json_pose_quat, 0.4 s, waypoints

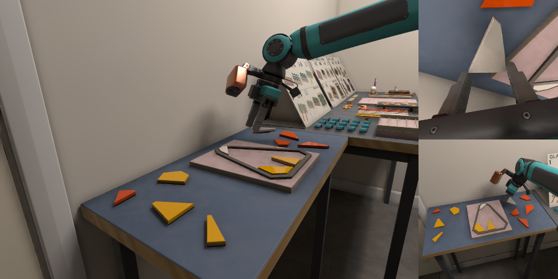R 719 292 56, 17 33 -93, -88 47 1, 50. Camera 229 828 229, 77 -57 -29, -61 -79 -4
{"arm": {"position": [0.719, 0.292, 0.056], "rotation": [0.158, -0.505, 0.843, 0.098], "gripper": 0.050}}

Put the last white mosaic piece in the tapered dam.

{"arm": {"position": [0.664, 0.315, 0.057], "rotation": [0.183, -0.184, 0.965, 0.035], "gripper": 0.040}}
